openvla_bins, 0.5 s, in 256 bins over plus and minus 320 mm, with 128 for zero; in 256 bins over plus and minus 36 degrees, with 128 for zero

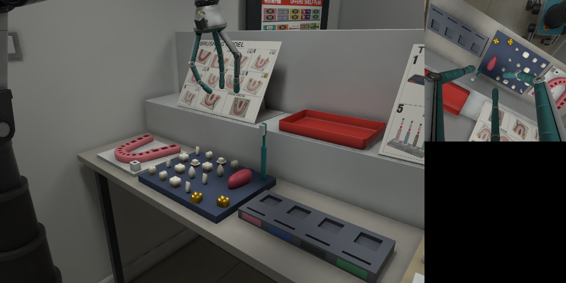R 19 -145 829, 15 90 40, -71 -18 68, 61, tips 0 -58 200, 23 13 199, -23 13 199. Base. Camera 466, -3 -93 -36

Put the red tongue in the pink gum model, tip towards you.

126 141 127 127 125 142 90 128 128 128 128 128 128 128 128 128 128 128 128
